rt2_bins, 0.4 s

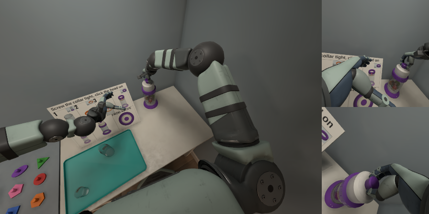R 682 -135 245, 0 -2 -100, 99 11 0, 23, tips 9 19 104, 24 54 105, 4 56 105, -8 36 47. L 518 56 304, 31 -81 -49, -93 -36 1, 81, tips 13 27 93, 18 -105 94, 3 -106 95, -11 -106 92. Base. Head -20 54. Camera 126 -24 722, 55 -20 -81, -34 -94 0

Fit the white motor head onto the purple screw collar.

0 128 128 126 128 128 128 219 122 94 145 134 147 136 127 145 137 128 128 128 128 128 128 128 128 128 0 128 128 128 128 128 128 128 128 128 128 128 128 128 128 128 128 128
